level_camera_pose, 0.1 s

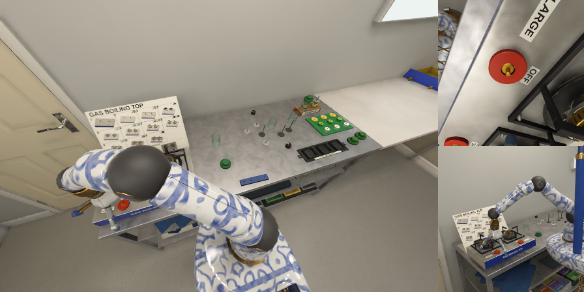R -421 634 212, -3 100 7, -32 -7 95, 142, tips 0 -105 129, 90 52 133, -90 52 133. Base. Camera 1597, 0 77 64, 100 0 0
R395658303497600507468493595142t500500500i500500500m500500500 B500500500

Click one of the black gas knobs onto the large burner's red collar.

Rt500496498i504502497m494504496
